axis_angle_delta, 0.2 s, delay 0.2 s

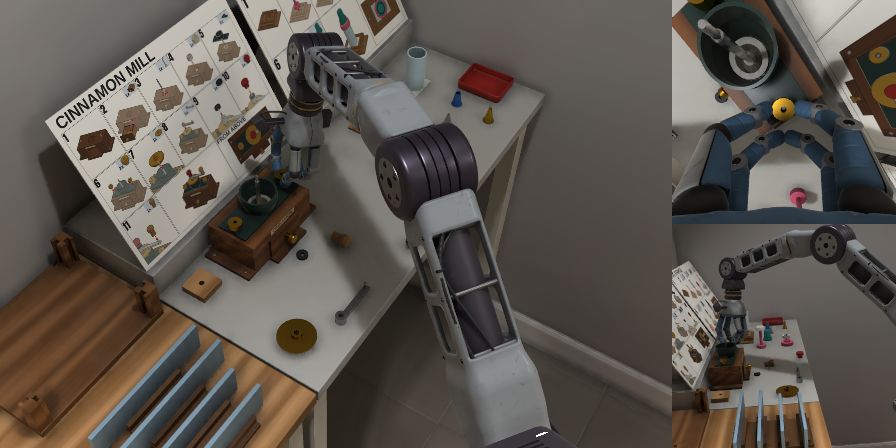R 916 -331 93, 11 17 -98, 83 -56 0, 21, tips 18 -19 146, 18 19 146, -18 7 142, -18 -6 142. Camera 251 534 1194, 36 -55 -75, -83 -55 1

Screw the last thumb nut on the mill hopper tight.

position: 1.7 -0.2 -0.1; rotation: 0.00 0.00 1.00 54.4; gripper: 2.6; thumb: 0.0 -0.3 0.0; index: 0.0 0.4 0.0; middle: 0.0 0.4 0.0; ring: 0.0 -0.4 0.0
